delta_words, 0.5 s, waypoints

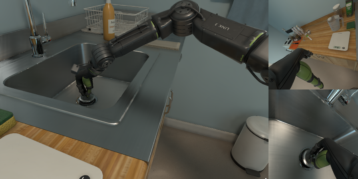R -184 425 633, 0 100 -1, -77 1 64, 11, tips 15 33 124, 21 57 125, 4 61 125, -12 54 122, -27 56 109. L 129 10 40, 0 100 0, 89 0 45, 96, tips 15 12 123, 21 -106 124, 4 -106 125, -13 -107 122, -28 -104 102. Camera 1207, 3 53 85, 100 -5 0

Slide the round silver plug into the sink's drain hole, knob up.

R right 1 down 16 tipaway 0 close 11t500504499i500498499m500497499r500500500l500500500 L right 1 tipaway 0
